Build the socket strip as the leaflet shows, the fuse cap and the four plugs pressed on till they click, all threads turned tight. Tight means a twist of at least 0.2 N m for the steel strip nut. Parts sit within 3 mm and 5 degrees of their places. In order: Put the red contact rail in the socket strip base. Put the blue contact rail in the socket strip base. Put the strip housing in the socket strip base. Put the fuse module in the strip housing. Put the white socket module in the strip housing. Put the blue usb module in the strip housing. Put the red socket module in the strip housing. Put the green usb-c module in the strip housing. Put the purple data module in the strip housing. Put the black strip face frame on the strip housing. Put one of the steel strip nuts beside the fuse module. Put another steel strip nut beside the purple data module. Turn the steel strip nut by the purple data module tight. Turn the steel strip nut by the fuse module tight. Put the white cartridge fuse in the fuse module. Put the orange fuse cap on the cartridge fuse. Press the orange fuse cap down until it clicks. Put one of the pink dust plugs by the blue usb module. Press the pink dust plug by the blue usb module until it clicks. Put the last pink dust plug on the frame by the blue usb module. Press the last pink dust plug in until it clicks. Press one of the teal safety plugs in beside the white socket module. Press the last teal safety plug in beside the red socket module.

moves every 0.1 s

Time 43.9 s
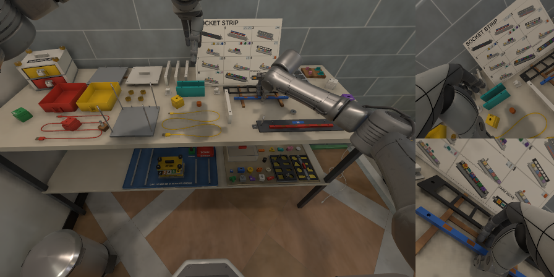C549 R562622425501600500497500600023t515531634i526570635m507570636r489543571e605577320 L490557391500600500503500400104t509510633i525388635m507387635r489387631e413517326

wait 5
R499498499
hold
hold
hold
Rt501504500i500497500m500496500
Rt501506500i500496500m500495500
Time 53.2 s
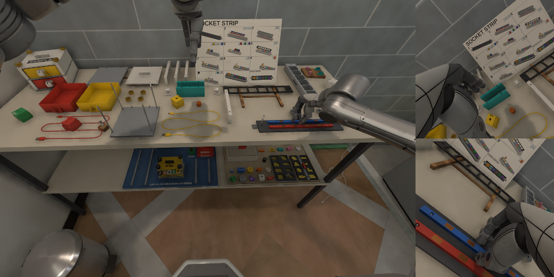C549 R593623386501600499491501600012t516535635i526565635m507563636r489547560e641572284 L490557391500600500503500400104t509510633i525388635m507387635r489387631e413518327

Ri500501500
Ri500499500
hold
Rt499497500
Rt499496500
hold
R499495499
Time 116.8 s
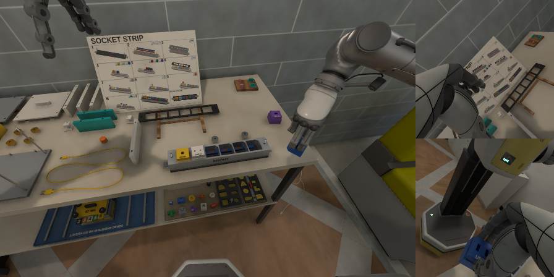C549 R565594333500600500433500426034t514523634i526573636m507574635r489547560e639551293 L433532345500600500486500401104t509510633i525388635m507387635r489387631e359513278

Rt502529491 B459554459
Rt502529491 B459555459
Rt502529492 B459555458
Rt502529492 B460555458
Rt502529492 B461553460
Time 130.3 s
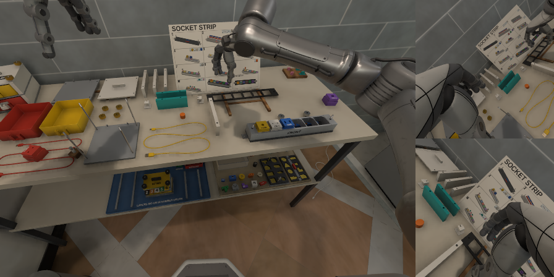C549 R513582400501600501452500588053t513516634i526585636m507585636r489543571e601552326 L433532345500600500486500401104t509510633i525388635m507387635r489387631e362512282

B515495579
B515495580
B515495579
B515496577
B514496574
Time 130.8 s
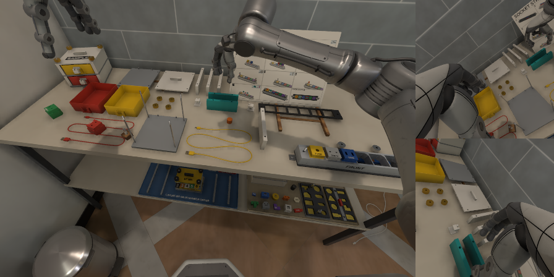C549 R513582400501600501452500588053t513516634i526585636m507585636r489543571e601552326 L433532345500600500486500401104t509510633i525388635m506387635r489387631e362512281

B513495571
B512495566
B512496560
B510497553
B508497545
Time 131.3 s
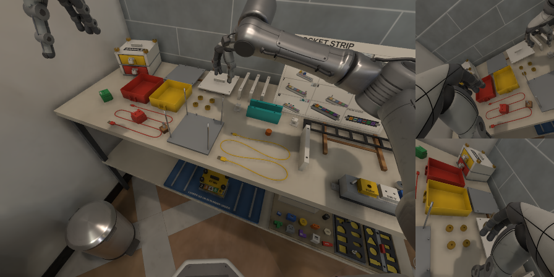C549 R513582400501600501452500588053t513516634i526585636m507585636r489543571e600552327 L433532345500600500486500401104t509510633i525388635m506387635r489387631e361512280

B507498537
B506498528
B504498519
B501499509
hold
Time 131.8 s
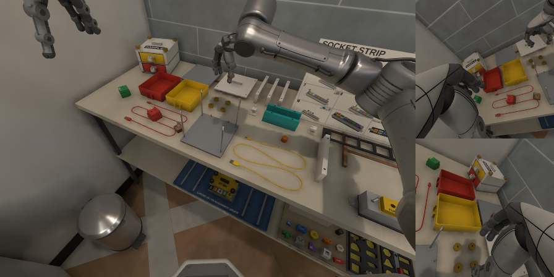C549 R514582400501600501452500588053t513516634i526585636m507585636r489543571e598552329 L433532345500600500486500401104t509510633i525388635m506387635r489387631e360512278

hold
hold
hold
hold
hold
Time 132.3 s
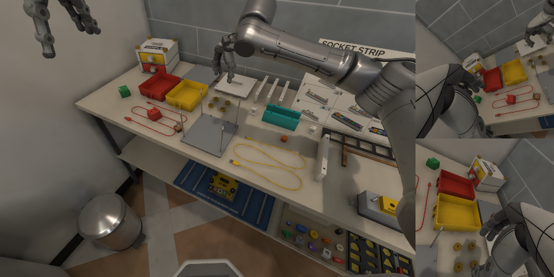C549 R513582400501600501452500588053t513516634i526585636m507585636r489543571e598552330 L433532345500600500486500401104t509510633i525388635m507387635r489387631e360513278

hold
R491496498500499500500 L494499492500498500500
R478495497500497500500 L485499485500496500500
R463496495500495500500 L474499478500493500500
R453497494500495500500 L466499472500491500500
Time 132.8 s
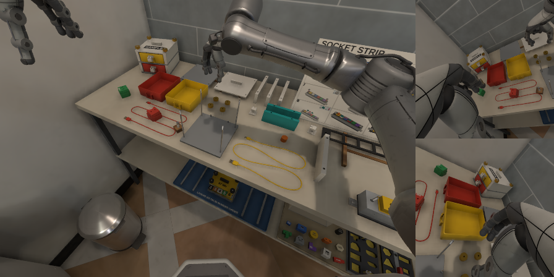C549 R504581399501600500448500586053t513516634i526585636m507585636r489543571e591551332 L427532340500600500492500400104t509510633i525388635m507387635r489387631e356513270

R449498494500494500500 L463499468500491500500
R449498494501494501500 L463499467500491500500
R450499494501494501500 L464499468500490500500
R451499494500494500500e459495506 L465498468499490500500
R451499494500494500500e456495505 L464498468499490501500
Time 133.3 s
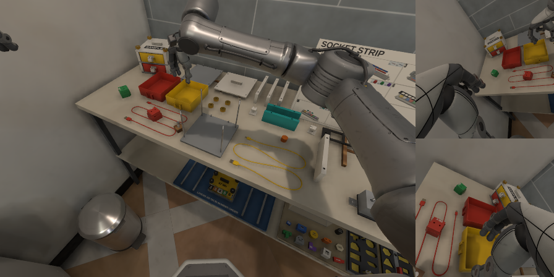C548 R473580397501600500438501579053t513516634i526585636m507585636r489543571e569550338 L404532321501600501512501401104t509510633i525388635m507387635r489387631e351513240

R451499495501494501500e456497503 L463499468500490501500
R450499494501494501500e454496501 L464499469500490500500
R451500494500494501500e453497498 L467498471499491500500
R457506495500494501500e458501496 L476499477499493500500
R465513496501495501500e466505495 L485499486500496501500e504504482
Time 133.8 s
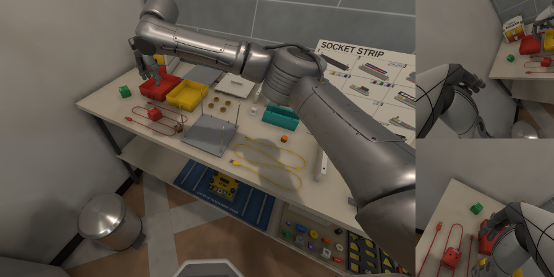C548 R449582395501600499430501571053t513516634i526585636m507585636r489543571e545548339 L388532308501600500527500404104t509510633i525388635m507387635r489387631e356514213

R480520498 L494499493500498501500
R493525499
R500526499
R502526499
R502525499
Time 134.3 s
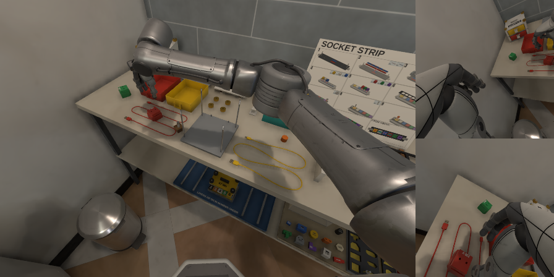C548 R443596394500600500429500570053t513516634i526585636m507585636r489543571e540556337 L386532306500600500529500404104t509510633i525388635m507387635r489387631e356514211

R501524498
R501522499
R501518499 L501499499
R501510499
R501502499
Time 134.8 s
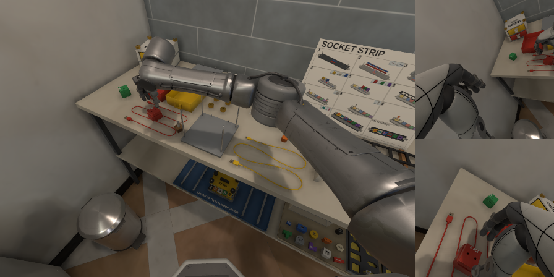C548 R443606394500600500429500570053t513516634i526585636m507585636r489543571e541562336 L386532306500600500529500404104t509510633i525388635m507387635r489387631e356514211

hold
hold
R501506499500499500500
R501514499
R502518499
R502518499
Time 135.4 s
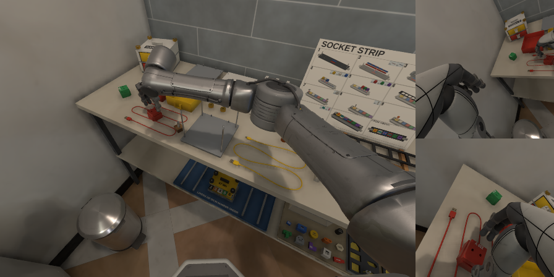C548 R443612394500600500428500569053t513516634i526585636m507585636r489543571e540566336 L386532306500600500529500404104t509510633i525388635m507387635r489387631e356514211

R501515499e497506498
R501513498
R501507498
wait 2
Rt500502500i500497499m500498499
Rt501505500i500494499m500494499
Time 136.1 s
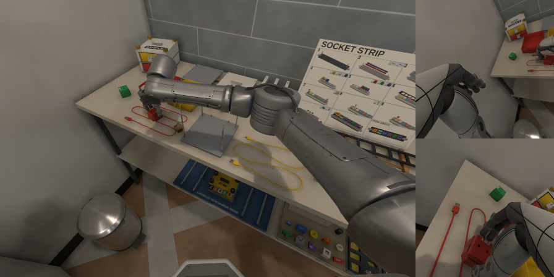C548 R443617394500600500428500569052t513516634i525585636m507585635r489543571e540568335 L386532306500600500529500404104t509510633i525388635m507387635r489387631e356514211

Rm500495500
Rt501504500i500496500m500496500
Rt501504500i500496500m500496500
Ri500496500m500495500
Rt501503500i500496500m500495500
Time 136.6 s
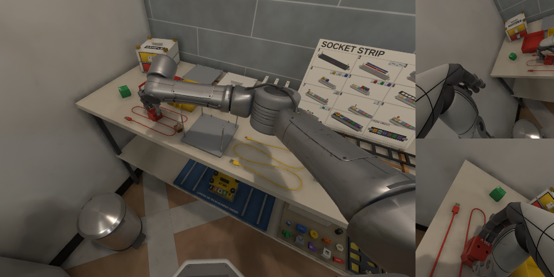C548 R443617394500600500428500569038t514522634i526577635m507577635r489543571e540568335 L386532306500600500529500404104t509510633i525388635m507387635r489387631e356514211

Rt500499500i500499500m500501500
Rt501510498i500497499m500497498r500500499
Rt502521495i499492498m499491497r500500497
R501497499t503529492i498488497m499487496
R501488499t502527493i498487497r500500497
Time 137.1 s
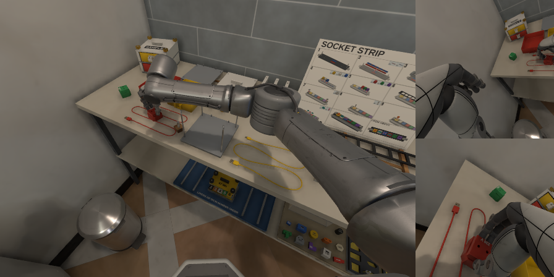C548 R443617394500600500428500569035t514525633i525576635m506576635r489543569e540568335 L386532306500600500529500404104t509510633i525388635m507387635r489387631e356514211

R501477499t502527493i499486497m500486496r500500497
R501468499t502526492m500486495r500500497
R502462499t502526492r500500497
R502460499t502527492r500501497
R501461498t502527492r500501497
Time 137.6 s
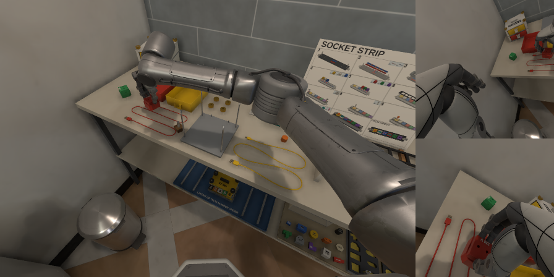C548 R443602394500600500428500569034t514525634i526575635m507576635r489544564e541559337 L386532306500600500529500404104t509510633i525388635m507387635r489387631e356514211

R501461498t502527492r500501497e496475502
R501460499t502527492r500501498e496473501
R503460498t502527492
R507462497500499500500t502527492r500502499
R521470492500495500500t502527492
